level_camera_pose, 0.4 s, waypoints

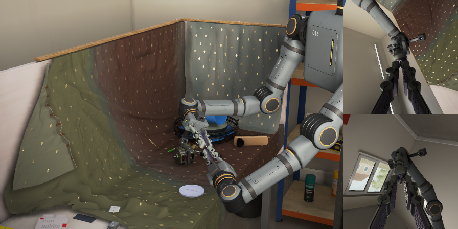R 108 625 1584, 23 25 -94, 86 40 32, 13. L 121 637 1535, -24 -25 94, -72 69 0, 6. Camera 906, 0 31 95, 100 1 0
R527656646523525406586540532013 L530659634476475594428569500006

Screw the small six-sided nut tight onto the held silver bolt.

R527656646523524406515595528000 L530659634476476594509596527000
